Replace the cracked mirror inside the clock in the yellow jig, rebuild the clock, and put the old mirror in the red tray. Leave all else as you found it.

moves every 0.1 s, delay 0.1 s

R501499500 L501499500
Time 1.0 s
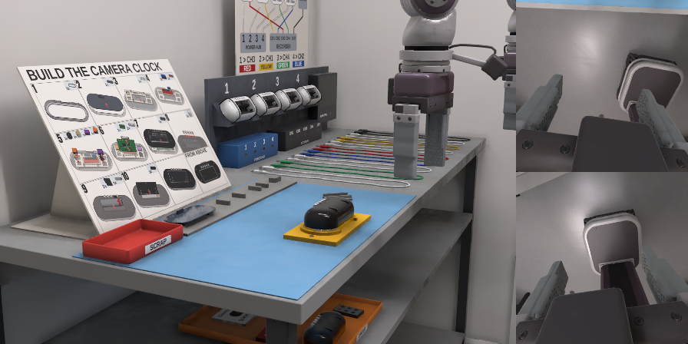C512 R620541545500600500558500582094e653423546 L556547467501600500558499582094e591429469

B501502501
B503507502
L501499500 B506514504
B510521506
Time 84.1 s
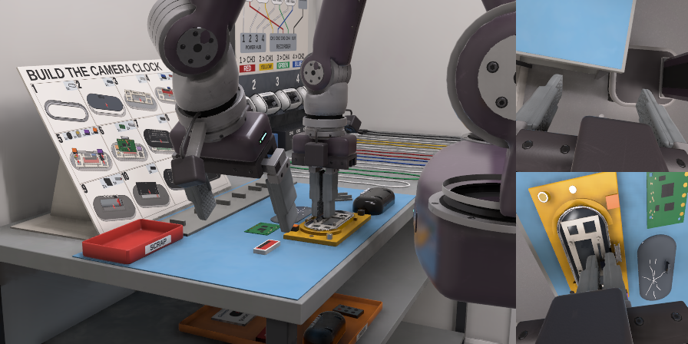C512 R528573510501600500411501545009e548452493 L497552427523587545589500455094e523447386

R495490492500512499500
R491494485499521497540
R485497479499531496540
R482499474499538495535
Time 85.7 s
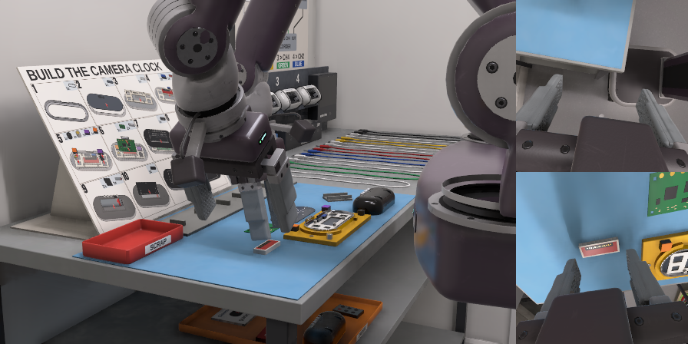C512 R506572480519598491545500589059e531457476 L497552427523587545589500455094e523447386

hold
hold
R501503499500500500495
R501506499
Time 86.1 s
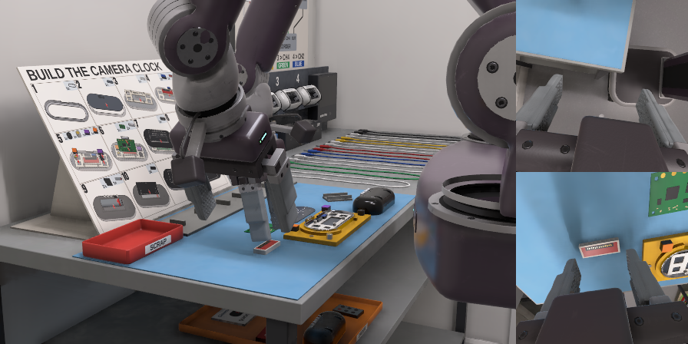C512 R506572480518598491545500589058e531458476 L497552427523587545589500455094e523447386

R501508499
R501508500
R501505500
R500502500500500500491
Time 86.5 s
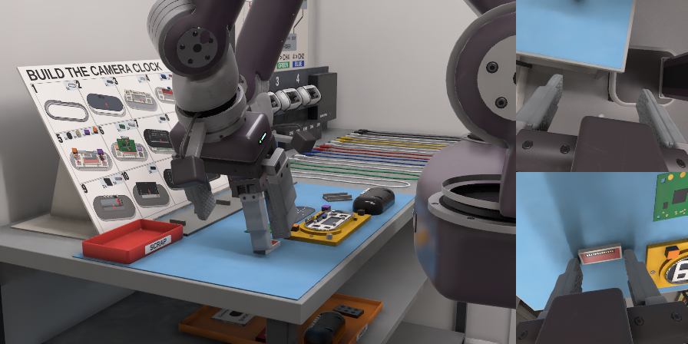C512 R506576480519598491545500589054e529460477 L497552427523587545589500455094e523447386

hold
R501498499
R501493499
R501487500
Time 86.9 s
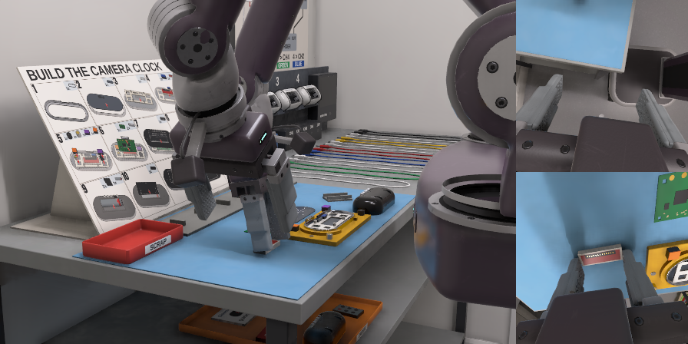C512 R506576480519598491545500589050e529460477 L497552427523587545589500455094e523447386

R505484504
R510486509499500500500
R520492519498500499500
R529497529498500498500
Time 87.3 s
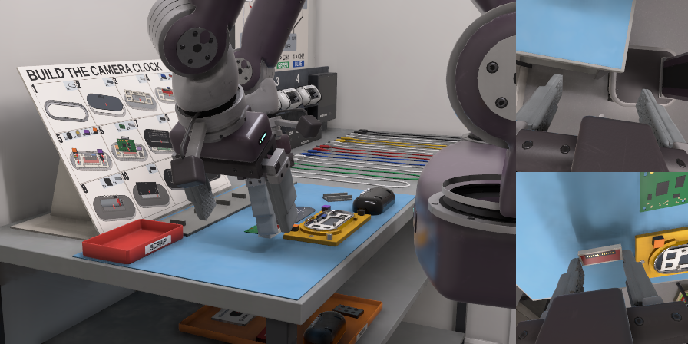C512 R509570482518598490545501589050e533456477 L497552427523586545589500455094e523447386

R538499538498500497500
R542499541498499496500
R540500538498499497500
R534500531498500497500
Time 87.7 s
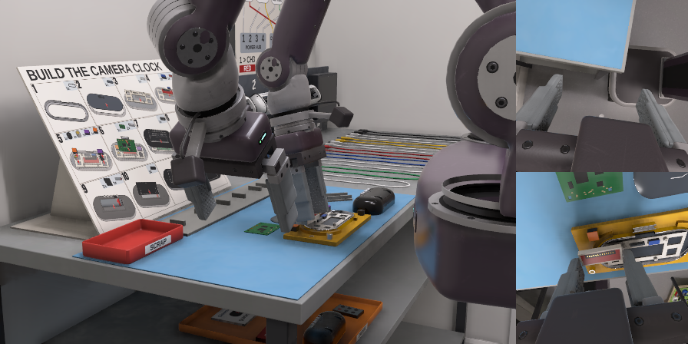C512 R524570498522596485545504589050e539454488 L497552427523586545589500455094e523447386

R523501521
R513501512500499498500
R506501505
hold
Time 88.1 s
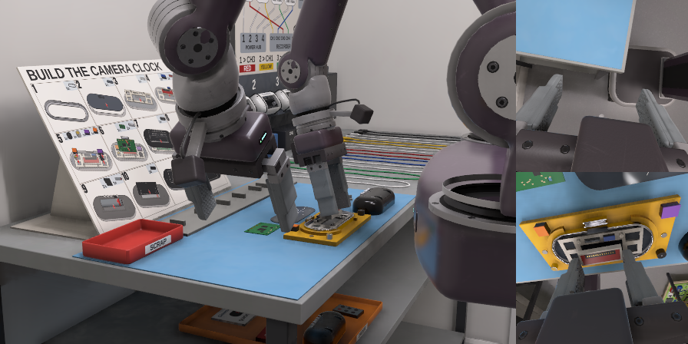C512 R533570506524596483545504589050e544455495 L497552427523587545589500455094e523447386

hold
hold
R501502499
R500504498
R500504498501501500500
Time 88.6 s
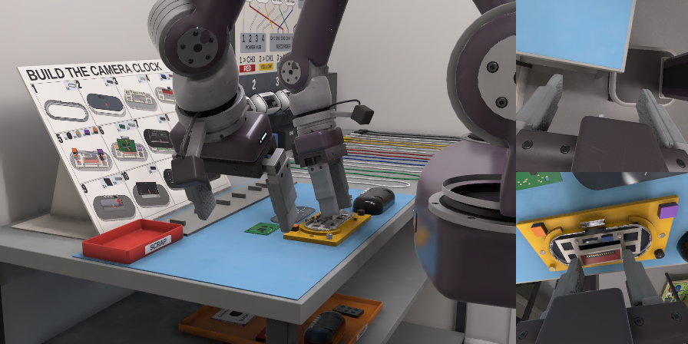C512 R533571506524596484545504589050e544455495 L497552427523587545589500455094e523447386

R500503499
R501501501
R500500502
hold
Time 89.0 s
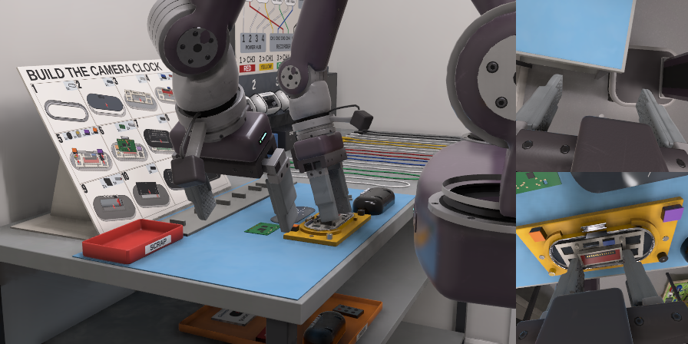C512 R533572506524596484545503589050e543456496 L497552427523587545589500455094e523447386

R500501500501500502500
R501501499504500504500
R502502498506500506500
hold
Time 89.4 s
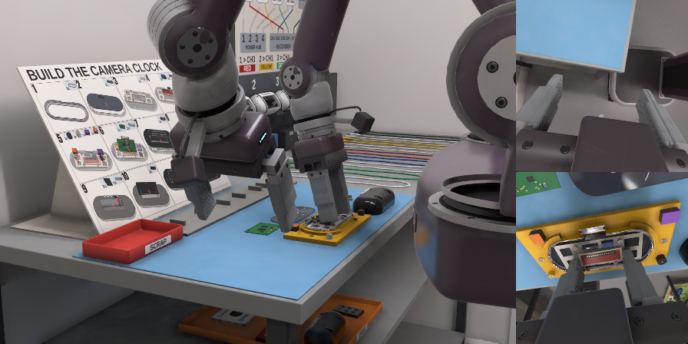C512 R533573506522597487545502589050e543456495 L497552427523587545589500455094e523447386

hold
R500500500501500500500
hold
hold
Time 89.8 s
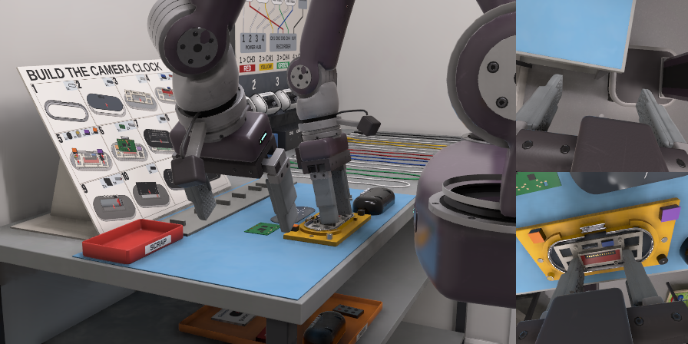C512 R533573506519598490545500589050e544454494 L497552427523587545589500455094e523447386

R501500499500500500514
R501500499500500500504
R501499500
R501493500
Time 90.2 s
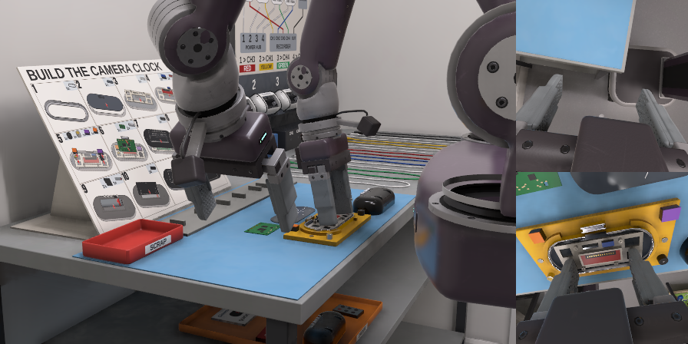C512 R533574506519598491545500589055e544455494 L497552427523587545589500455094e523447386

R500487499500498501500
R499489495499490502500
R499493490498480504463
R497497485497468506500
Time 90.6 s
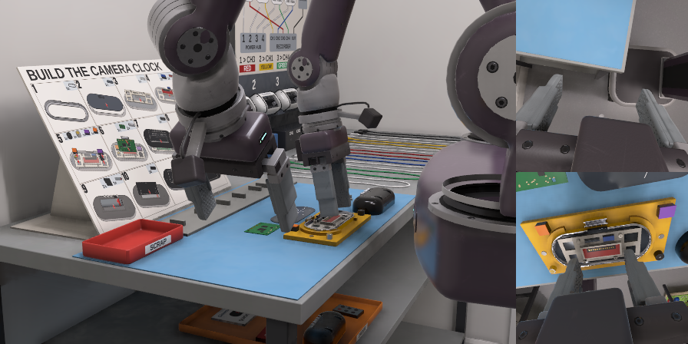C512 R533570505518598491539501592054e546452492 L497552427523587545589500455094e523447386

R495498481496459508500
R495499478496452509500
R496499477497450509500
R496499477499450508500
